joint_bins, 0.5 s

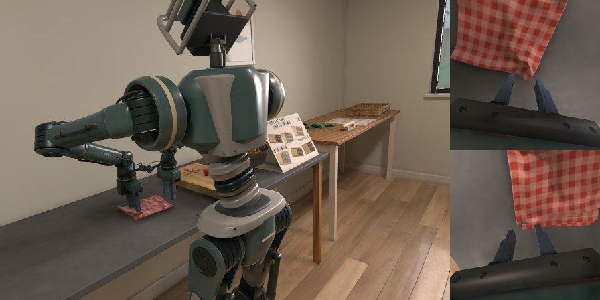R joints 81 21 -115 94 -105 59 -11, 428 -54 858, 6 6 -100, 100 0 6, 37. L joints 79 29 -112 94 -103 57 160, 450 100 858, 5 -11 -99, -100 -2 -5, 39. Torso joints 483. Base. Camera -571 604 1336, 68 -69 -25, -72 -69 -8

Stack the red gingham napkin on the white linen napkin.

125 127 127 125 127 126 128 86 125 127 126 127 125 125 129 91 128 128 128 128
